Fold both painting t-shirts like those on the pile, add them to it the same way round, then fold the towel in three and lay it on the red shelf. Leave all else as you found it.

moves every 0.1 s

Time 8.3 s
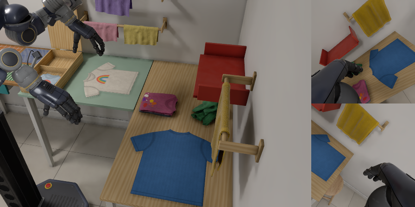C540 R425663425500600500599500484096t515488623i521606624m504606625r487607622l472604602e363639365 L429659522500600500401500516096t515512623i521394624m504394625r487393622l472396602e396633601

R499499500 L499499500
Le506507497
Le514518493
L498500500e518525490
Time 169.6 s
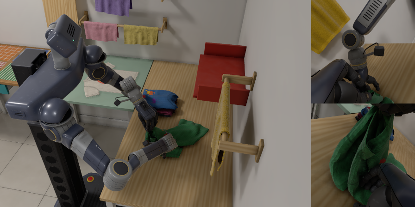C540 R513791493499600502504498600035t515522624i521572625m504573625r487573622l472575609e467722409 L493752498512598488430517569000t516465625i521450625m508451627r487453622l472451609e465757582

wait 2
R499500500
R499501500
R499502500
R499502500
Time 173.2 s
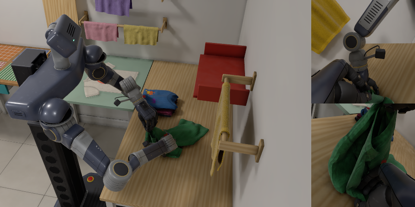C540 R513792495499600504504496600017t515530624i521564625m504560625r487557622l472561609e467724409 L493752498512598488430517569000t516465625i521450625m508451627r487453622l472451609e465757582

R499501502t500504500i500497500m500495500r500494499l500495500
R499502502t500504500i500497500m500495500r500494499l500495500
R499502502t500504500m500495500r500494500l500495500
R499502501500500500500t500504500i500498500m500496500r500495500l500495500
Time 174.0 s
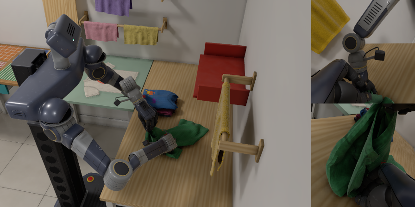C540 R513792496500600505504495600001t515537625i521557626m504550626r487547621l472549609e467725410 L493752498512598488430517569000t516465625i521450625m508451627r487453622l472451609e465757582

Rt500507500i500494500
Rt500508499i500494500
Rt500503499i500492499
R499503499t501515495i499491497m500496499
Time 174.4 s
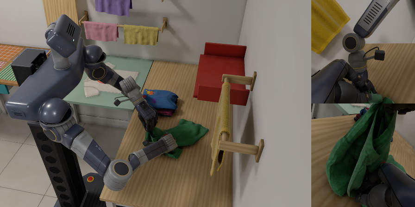C540 R513792496500600505504495600000t516539626i521553627m504553625r487547621l472549609e467725410 L493752498512598488430517569000t516465625i521450625m508451627r487453622l472451609e465757582

Rt502528488i499485493m501492497
Rt504539480i498480490m501490495
hold
Rm500490495
Rt504537481
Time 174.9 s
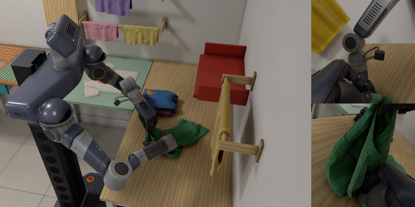C540 R513792496500600505504495600000t516541625i522554626m504552625r487547621l472549609e467725410 L493752498512598488430517569000t516465625i521450625m508451627r487453622l472451609e465757582

hold
R501498498500501500500 L498498500
R503491496500502499500 L497497500500502500500
R505485495500503499500 L497496500
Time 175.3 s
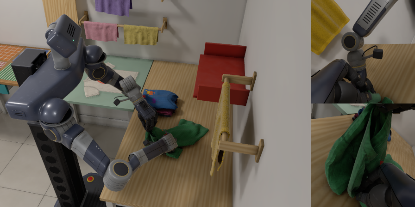C540 R514790495500600505506495600000t516542625i522555626m503551625r487547621l472549609e467724409 L492751498512598488431517570000t516465625i521450625m508451627r487453622l472451609e465756582

R506481494500503500500 L496495500500502500500
R506479494501503500500 L495494499500503500500
R506477493501504500500e500487494 L495494498500504500500
R508475491500505499500e500484493 L495494497500504500500
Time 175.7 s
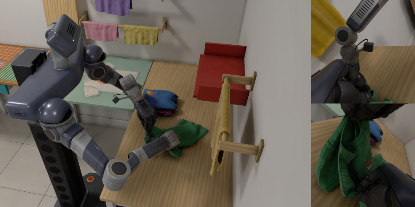C540 R518780492501600506512494599000t516542625i522555626m503551625r487547621l472549609e466719407 L491749497511598487434517573000t516465625i521450625m508451627r487453622l472451609e467755582

R508474490500505499500e499484492 L494493497500503500500
R508472489501505500500e498486492 L494492497500503500500
R509470488502506500500e497487492 L494491496500504500500
R509469487502507499500e495486490 L493491494500505499500
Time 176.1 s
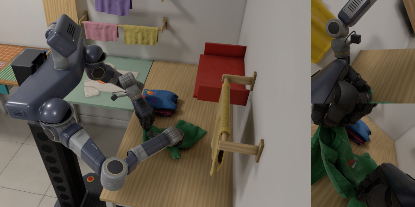C540 R522768487502600507521492598000t516542625i522555626m503551625r487547621l472549609e465713403 L489745495511598486438518577000t516465625i521450625m508451627r487453622l472451609e471752580

R509469485503508499500e493488489 L493491492499504499500
R509469485504508499500e491490488 L492491491499504500500
R508470485503508499500e492487489 L493491489499504500500
R507471485503508499500 L493491488499503499500
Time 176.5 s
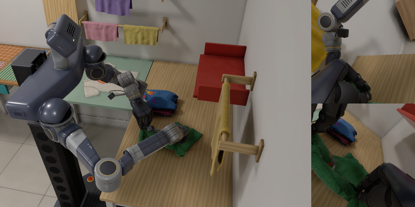C540 R526754480505599512532487594000t516543625i522555626m503551625r487547621l472549609e462707397 L486742491511598484443519580000t516465625i521450625m508451627r487453622l472451609e476749577

R507473485503507499500 L493491488500503499500
R506475485503507499500 L493492487500503500500
R505477487503506499500 L494492487499503500500
R504480488502506499500e494491494 L494493488499503499500
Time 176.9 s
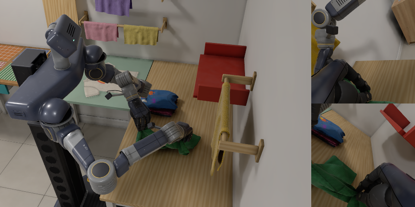C540 R529744474507598516541483589000t516543625i522555626m503551625r487547621l472549609e458703393 L483738485511598483447520583000t516465625i521450625m508451627r487453622l472451609e482745571

R504482489502505499500e495490495 L494494489499502499500
R503483490502504499500 L494494490499502500500
R503484490502504499500 L495495491499502500500
R502490493501503499500 L496496494
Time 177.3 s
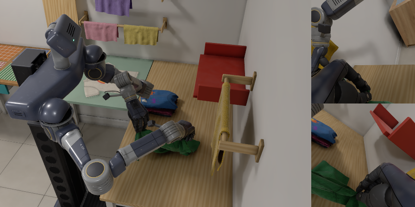C540 R531737469510598518547479586000t516543625i522555626m503551625r487547621l472549609e455700391 L481736480511598482450521584000t516465625i521450625m508451627r487453622l472451609e485743567

hold
hold
L499500501
R499499501
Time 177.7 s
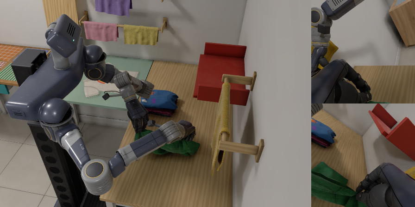C540 R531737469510598518547479586000t516543625i522555626m503551625r487547621l472549609e454700390 L481736480511598482450521584000t516465625i521450625m508451627r487453622l472451609e485742566

hold
hold
hold
hold
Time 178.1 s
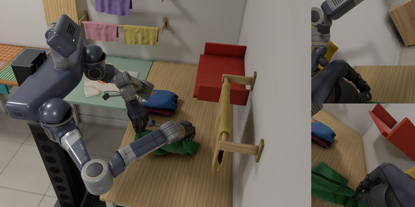C540 R531737469510598518547479586000t516543625i522555626m503551625r487547621l472549609e454700390 L481736480511598482450521584000t516465625i521450625m508451627r487453622l472451609e485743566

hold
hold
hold
hold
hold
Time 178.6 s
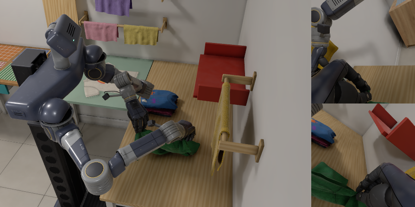C540 R531737469510598518547479586000t516543625i522555626m503551625r487547621l472549609e454700390 L481736480511598482450521584000t516465625i521450625m508451627r487453622l472451609e485743566

hold
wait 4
R490501498500501500500 L491500501502501500500
R480503495500502500500 L483501501503502501500
R477504492500503500500 L481502500503503501500
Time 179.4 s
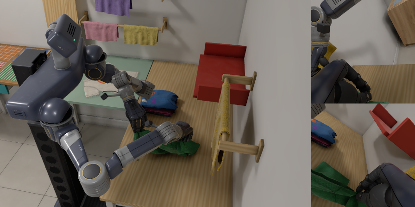C540 R527737468510598518549480585000t516543625i522555626m503551625r487547621l472549609e451700388 L478736480510598484451519585000t516465625i521450625m508451627r487453622l472451609e486742564

R479504492500503500500e482498487 L483503500503503502500
R481506492500503500500e483499490 L486504500503503502500
R483507491500503500500e483501490 L488505500504503502500
R485508489500503500500 L490506499504503502500
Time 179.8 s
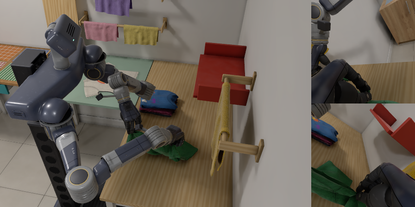C540 R519740464511598517553479582000t516543625i522555626m503551625r487547621l472549609e442700382 L472738480506599489454513588000t516465625i521450625m508451627r487453622l472451609e487741561

R488508487500503500500 L493507498503503502500
R493510485501503500500 L498510497503503501500
R499512483501503500500 L504512496502504501500e496504508
R507514481501504499500 L513515495501504501500
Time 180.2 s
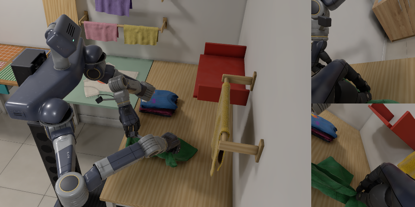C540 R516745457512598518557478580000t516543625i522555626m503551625r487547621l472549609e435704379 L471743479504600493459508591000t516465625i521450625m508451627r487453622l472451609e487742561

R514516478502505498500 L522518494500504500500
R517519478502504498500e497518501 L527521492499505500500
R517519479502504499500e499516502 L528522492500505500500
R516519481501504499500e500517503 L526522493500505500500
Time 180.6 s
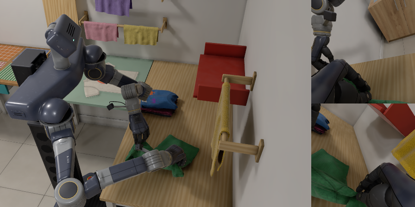C540 R523753447516597520561474575000t516543625i522555626m503551625r487547621l472549609e433711380 L482752475503600493465507593000t516464625i521450625m508451627r487453622l472451609e482746567

R514519482501504498500e501517504 L524522493500505500500
R514519483501504498500e501517504 L523522494501505500500
R514519484501504498500e502517505 L522522494501505500500
R513519487501503498500e503516506 L521522494501505500500
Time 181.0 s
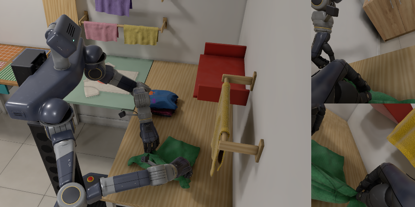C540 R530762439519596521565471571000t516543625i522555626m503551625r487547621l472549609e433719381 L493762472502600494473506596000t516464625i521450625m508451627r487453622l472451609e480748569

R512518488501503499500e503515506 L520522495501505500500
R510517489501503499500e504514506 L517522495501504500500
R509515490501503499500e503513506 L515521495501503500500
R508514490501502499500e503511506 L513520496501503500500
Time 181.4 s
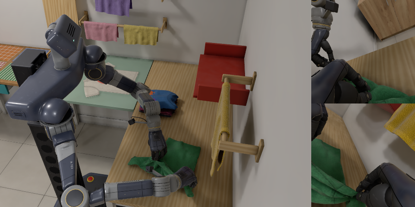C540 R535770433522595522567469567000t516543625i522555626m503551625r487547621l472549609e434725384 L501772469501600496479504598000t516464625i521450625m508451627r487453622l472451609e480749567

R507514491500502499500 L512519496501503500500
R506512493500502499500 L511518496501502500500
R505511495501501499500 L510517497501502500500
R504510495501501499500 L508516498501502500500
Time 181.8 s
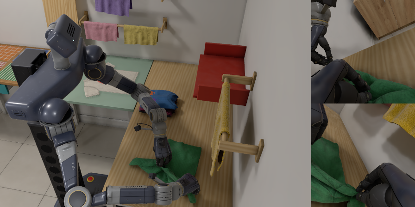C540 R539776430523595523568467565000t516543625i522555626m503551625r487547621l472549609e435730386 L507781467500600498483502599000t516464625i521450625m508451627r487453622l472451609e480749565

R503510495500502499500 L507515497501501500500
R503509495 L507514497501501500500
R503507496500501499500 L506513498501502499500
R502504499 L503507499
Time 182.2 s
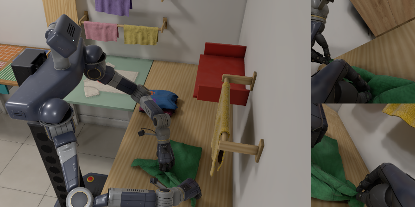C540 R540780427525594523569466564000t516543625i522555626m503551625r487547621l472549609e435733388 L510787465500600500485500599000t516464625i521450625m508451627r487453622l472451609e480749562

L500502501500500500500
R499499501
hold
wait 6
Lt502470486i499513494m497508495r500496500l499497501
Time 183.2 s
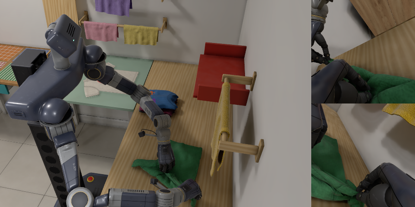C540 R541781427525594523569466564000t516543625i522555626m503551625r487547621l472549609e435733388 L510788465500600500485500599000t516464625i521450625m508451627r487453622l472451609e480749562

Lt500491495i500496499m496494498r499487501l498487501
Lt499512499i499481500m498481499r499478501l500475501
Lt498519500i499479500m498477499r500480500l501477499
Lt499521501i499482500r502488499l502486499
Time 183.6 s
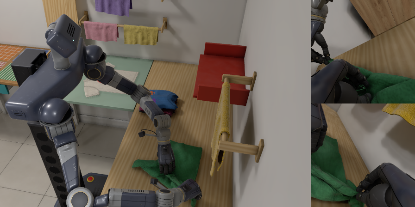C540 R541781427525594523569466564000t516543625i522555626m503551625r487547621l472549609e436733388 L510788465500600500485500599022t515472624i521435625m505434626r486433623l471429610e480749562

Lt500510501i500490500m499491500r501492499l501494499
Lt500502500
hold
hold
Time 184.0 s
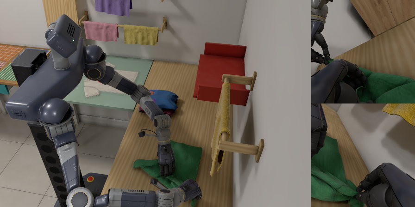C540 R541781427525594523569466564000t516543625i522555626m503551625r487547621l472549609e435733388 L510788465500600500485500599040t515481624i521425625m504426625r487425622l472423609e480749562

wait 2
L499498501
hold
L500497501
L499496501
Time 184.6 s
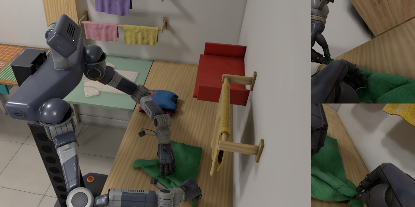C540 R541781427525594523569466564000t516543625i522555626m503551625r487547621l472549609e435733388 L510787465500600500485500599040t515481624i521425625m504426625r487425622l472423609e481749562

L498494501
L498492501e505494501
L498490501
L497489501
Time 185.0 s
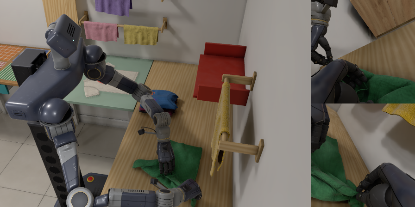C540 R541781427525594523569466564000t516543625i522555626m503551625r487547621l472549609e435733388 L510784465500600500485500599040t515481624i521425625m504426625r487425622l472423609e482747563

L496489501
L495490503500502500500
L495491505500504500500
L494492508500504500500
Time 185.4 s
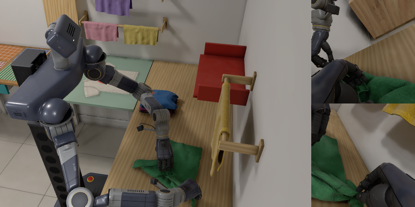C540 R541781427525594523569466564000t516543625i522555626m503551625r487547621l472549609e435733388 L508779467500600500489500599040t515481624i521425625m504426625r487425622l472423609e483746564

L493492511500504500500
L492492514500504500500
L490492515500504500500
L490492517500504500500
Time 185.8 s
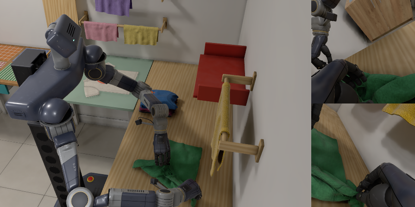C540 R541781427525594523569466564000t516543625i522555626m503551625r487547621l472549609e435733388 L504776473501600500495500600040t515481624i521425625m504426625r487425622l472423609e481747568

L490492518500504500500
L492495513500503501500
hold
hold
